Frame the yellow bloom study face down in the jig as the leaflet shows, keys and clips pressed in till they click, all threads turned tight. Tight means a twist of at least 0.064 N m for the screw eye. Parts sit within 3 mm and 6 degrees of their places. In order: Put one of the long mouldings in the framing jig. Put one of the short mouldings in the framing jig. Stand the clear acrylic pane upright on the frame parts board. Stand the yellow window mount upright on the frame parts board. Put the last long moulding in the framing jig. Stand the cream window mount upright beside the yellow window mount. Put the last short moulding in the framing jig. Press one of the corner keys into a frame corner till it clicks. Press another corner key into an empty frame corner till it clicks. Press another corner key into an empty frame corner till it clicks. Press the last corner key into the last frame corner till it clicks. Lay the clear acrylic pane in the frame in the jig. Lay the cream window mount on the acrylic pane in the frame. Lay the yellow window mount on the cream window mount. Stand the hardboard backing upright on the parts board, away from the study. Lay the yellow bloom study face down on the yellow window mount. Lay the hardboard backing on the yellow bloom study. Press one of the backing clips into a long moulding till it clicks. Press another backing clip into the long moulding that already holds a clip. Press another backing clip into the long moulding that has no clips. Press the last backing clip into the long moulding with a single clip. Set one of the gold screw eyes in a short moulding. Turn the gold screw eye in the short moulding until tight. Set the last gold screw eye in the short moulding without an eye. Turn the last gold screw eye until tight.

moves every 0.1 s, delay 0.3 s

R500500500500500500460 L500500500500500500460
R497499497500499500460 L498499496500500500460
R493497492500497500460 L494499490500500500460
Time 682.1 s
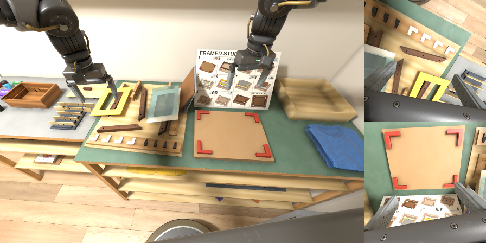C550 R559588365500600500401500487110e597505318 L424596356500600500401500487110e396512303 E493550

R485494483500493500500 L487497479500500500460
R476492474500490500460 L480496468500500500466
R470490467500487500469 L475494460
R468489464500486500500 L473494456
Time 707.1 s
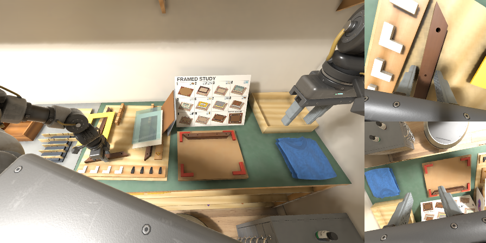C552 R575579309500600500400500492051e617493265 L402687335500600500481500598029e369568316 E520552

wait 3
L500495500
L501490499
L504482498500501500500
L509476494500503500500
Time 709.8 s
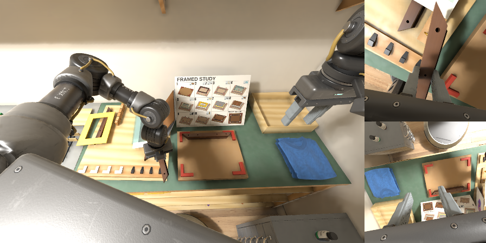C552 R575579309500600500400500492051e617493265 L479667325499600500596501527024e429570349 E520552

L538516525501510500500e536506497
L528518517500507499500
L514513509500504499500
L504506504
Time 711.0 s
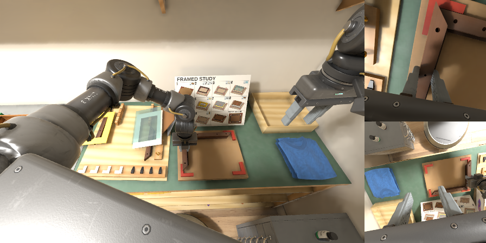C552 R575579309500600500400500492051e617493265 L503677340500600500600500504024e453575348 E520552

L502504500
L502504500
L502505500
L501506500
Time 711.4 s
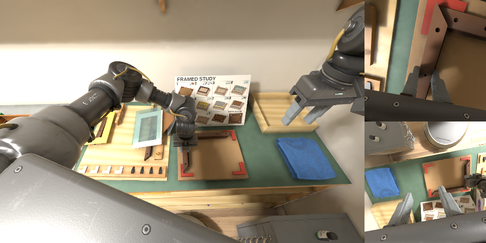C552 R575579309500600500400500492051e617493265 L504679340500600500600500504024e454576347 E520552

L500505500
L499505500
L499505500
L499506500
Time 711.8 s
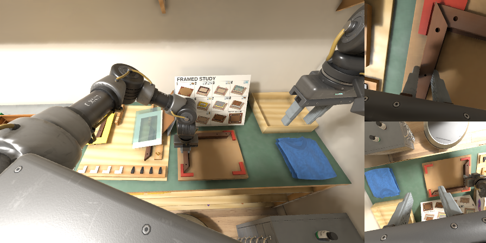C552 R575579309500600500400500492051e617493265 L505681340500600500600500504024e455578347 E520552

L499506500
L499505500
hold
hold
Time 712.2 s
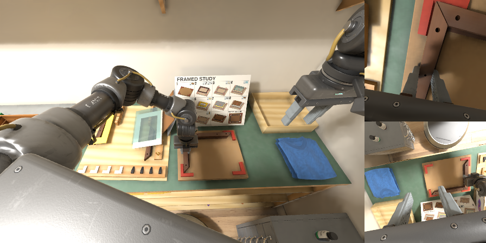C552 R575579309500600500400500492051e617493265 L505683340500600500600500504024e455579347 E520552

L500500501
hold
hold
hold
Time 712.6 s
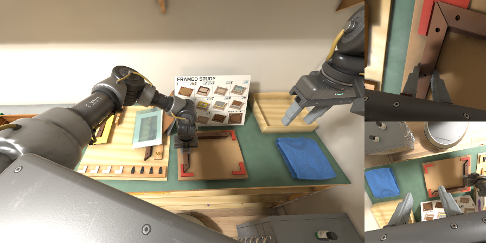C552 R575579310500600500400500492051e617493266 L505683341500600500600500504024e455579347 E520552

L500500500
hold
hold
hold
L500500500500500500510
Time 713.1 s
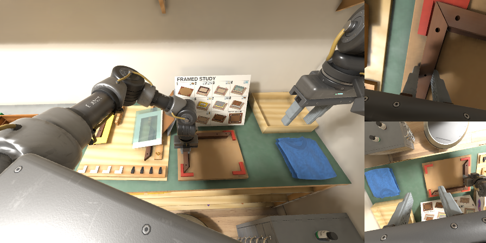C552 R575579309500600500400500492051e617493266 L505683341500600500600500504024e455579347 E520552

hold
hold
hold
hold
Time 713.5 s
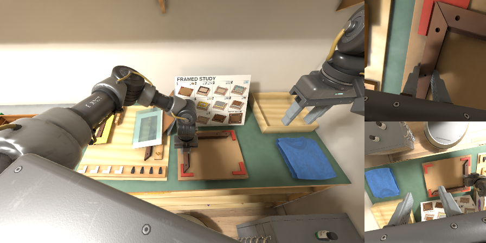C552 R575579309500600500400500492051e617493265 L505683340500600500600500504029e455579346 E520552

hold
L499498499
L499495499
L499486500
L496478500500499500500
L487475501500495500500
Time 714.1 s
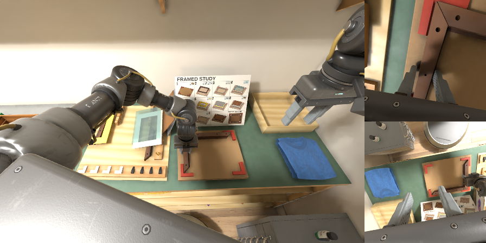C552 R575579309500600500400500492051e617493265 L505683340500600500600500504034e455579346 E520552

L474479501499491500500
L458484503498486500500
L447490505497482500540
L446493510496478499540
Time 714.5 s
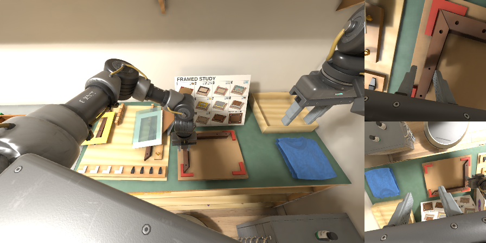C552 R575579309500600500400500492051e617493265 L501674340500600500600500509034e451574348 E520552

L451495515495474498540e445492495
L457498522495469498529
L463499527495466498500
L466500530495464497500
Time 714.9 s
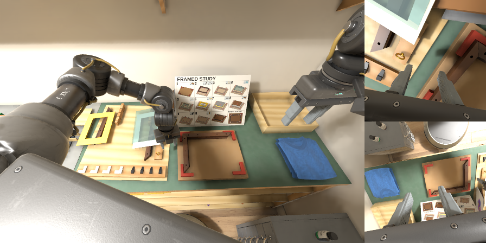C552 R575579309500600500400500492051e617493265 L482670343501600496594500535058e431571349 E520552

L468499532496464496500
L467500533497464496500
L468500534498465495500
L469501538498469496500
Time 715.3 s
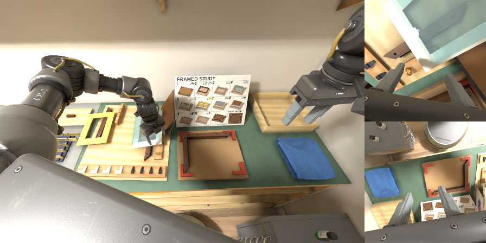C552 R575578309500600500400500492051e617493265 L466670354508599491567501574080e412569345 E520552

L471502543499475496500
L473503550499481497500
L475504554500485498500e516501508
L476505556500487498500
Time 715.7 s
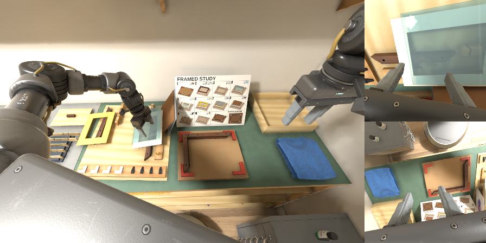C552 R575578309500600500400500492051e617493265 L454670369518598494527501596080e401570340 E520552

L476505555501488498500
L480510547500490499500
L485513536500492500500
L493510520501496500500
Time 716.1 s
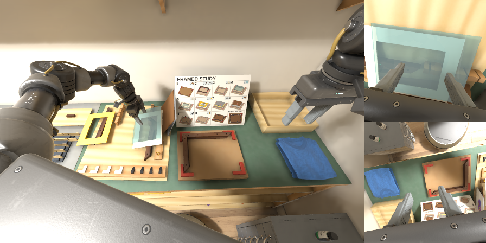C552 R575578309500600500400500492051e617493265 L443672391523597497505502600080e406571342 E520552

L497503508
hold
hold
hold
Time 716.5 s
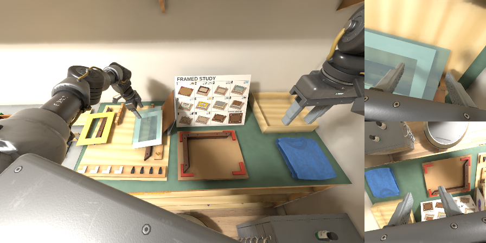C552 R575579309500600500400500492051e616493265 L437675403524597500496501600080e423578345 E520552

L502506501499500500500
L504511502e520512499
L505514501
L503511502499501500500
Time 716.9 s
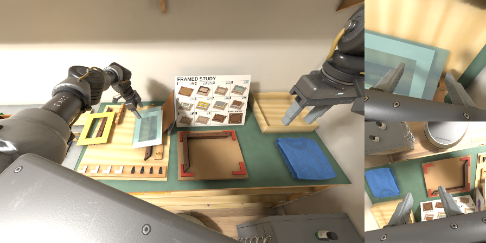C552 R575578309500600500400500492051e617493265 L437675403524597500496501600080e424579346 E520552

L502507501
hold
hold
hold
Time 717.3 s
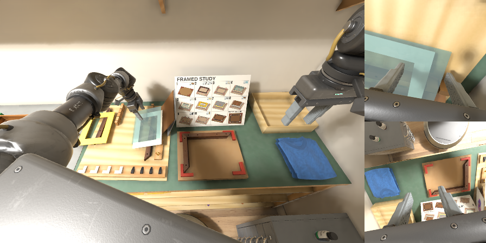C552 R575579309500600500400500492051e617493265 L439680404524597498497503600080e432584345 E520552

hold
L500500499
L500500497
L501500496
L501500495e495498500
L500500495e494498500
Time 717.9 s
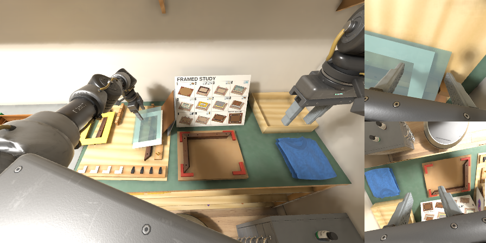C552 R575579309500600500400500492051e617493265 L439681404524597498497503600080e434586345 E520552

L500500494e491497500
L500500494e488496500
L501500493e487497499
L500500493
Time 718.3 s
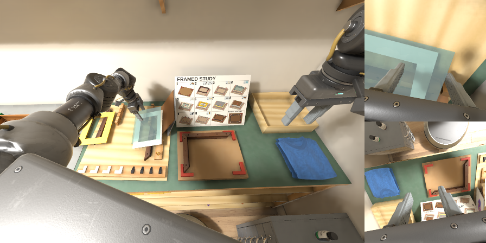C552 R575579309500600500400500492051e617493265 L439681402524597498497503600080e432585345 E520552

L501500494
L500500494
L500500494
L500500494
